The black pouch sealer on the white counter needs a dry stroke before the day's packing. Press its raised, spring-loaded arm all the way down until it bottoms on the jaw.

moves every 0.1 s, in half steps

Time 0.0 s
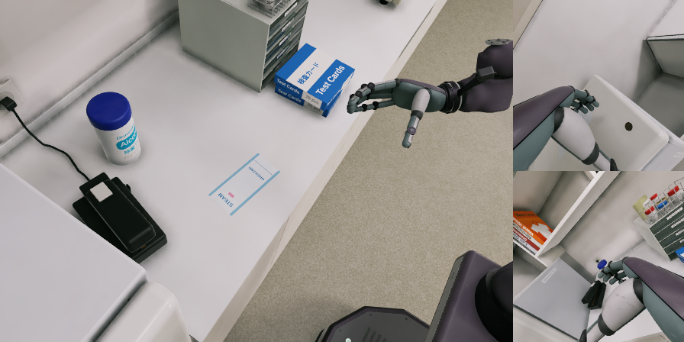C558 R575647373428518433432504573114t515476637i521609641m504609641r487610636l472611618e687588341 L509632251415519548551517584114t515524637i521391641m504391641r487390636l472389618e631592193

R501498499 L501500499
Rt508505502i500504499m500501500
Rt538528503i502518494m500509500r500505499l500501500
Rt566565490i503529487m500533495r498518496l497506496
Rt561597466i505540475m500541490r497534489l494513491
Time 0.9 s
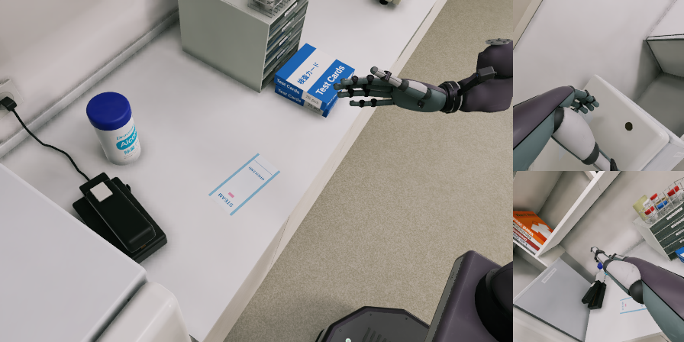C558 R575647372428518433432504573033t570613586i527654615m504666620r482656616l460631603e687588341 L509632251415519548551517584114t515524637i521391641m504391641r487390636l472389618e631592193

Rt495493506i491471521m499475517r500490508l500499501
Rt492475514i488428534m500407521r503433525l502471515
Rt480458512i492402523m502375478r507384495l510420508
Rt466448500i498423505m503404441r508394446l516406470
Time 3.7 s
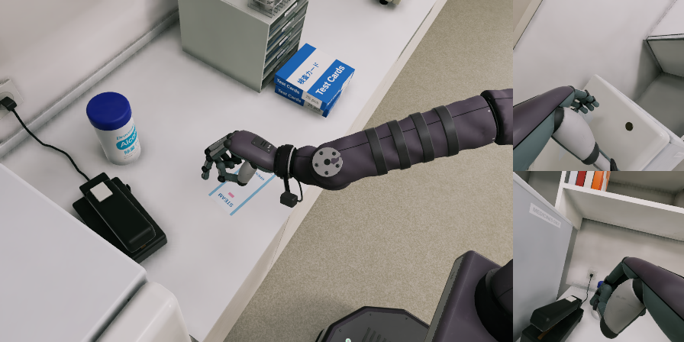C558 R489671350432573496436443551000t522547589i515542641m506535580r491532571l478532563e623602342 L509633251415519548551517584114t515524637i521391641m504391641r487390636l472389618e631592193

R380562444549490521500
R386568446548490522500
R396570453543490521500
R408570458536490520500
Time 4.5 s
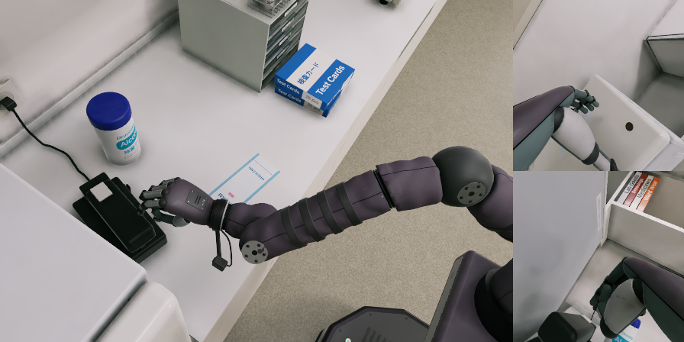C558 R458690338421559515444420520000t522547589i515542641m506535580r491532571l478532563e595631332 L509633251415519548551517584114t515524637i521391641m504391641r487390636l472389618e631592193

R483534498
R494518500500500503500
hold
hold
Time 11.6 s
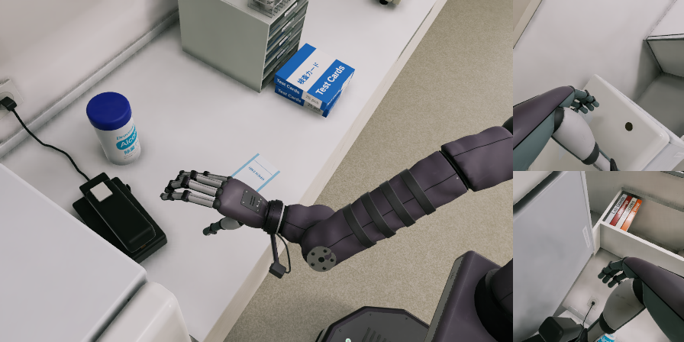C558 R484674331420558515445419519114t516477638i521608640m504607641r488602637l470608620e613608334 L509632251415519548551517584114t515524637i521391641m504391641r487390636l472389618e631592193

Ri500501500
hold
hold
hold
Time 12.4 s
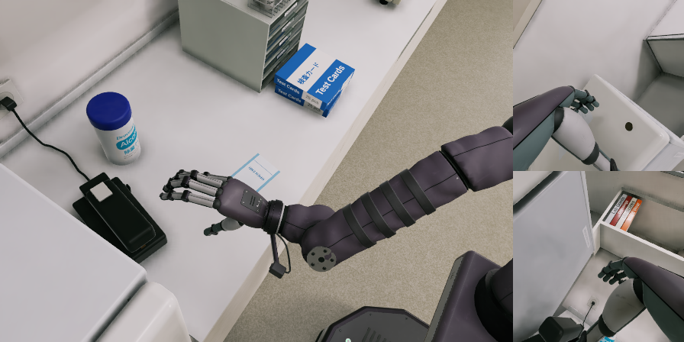C558 R484674331420558515445419519114t516475637i521609640m504610641r487610636l472611618e613608334 L509632251415519548551517584114t515524637i521391641m504391641r487390636l472389618e631592193

done
